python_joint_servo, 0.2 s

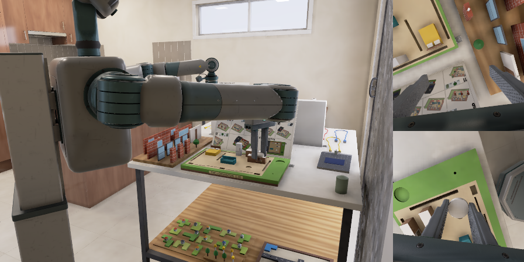R joints 85 9 -89 71 -95 89 -32, 689 3 78, 0 -1 -100, -100 -7 0, 40. L joints 93 46 -86 75 -90 96 -132, 704 391 178, 0 0 -100, -33 95 0, 128. Torso joints 687. Base. Camera -97 -874 478, 47 85 -25, 87 -49 -2
right.servo_j([1.483, 0.165, -1.554, 1.241, -1.657, 1.548, -0.559])
right.gripper.move(0.040)
left.servo_j([1.619, 0.803, -1.507, 1.313, -1.566, 1.673, -2.298])
left.gripper.move(0.128)
torso.move(0.687)
base.move(0.000, 0.000, 0.000)

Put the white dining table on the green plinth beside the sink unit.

right.servo_j([1.456, 0.092, -1.567, 1.213, -1.678, 1.523, -0.513])
right.gripper.move(0.030)
left.servo_j([1.620, 0.802, -1.507, 1.314, -1.566, 1.673, -2.296])
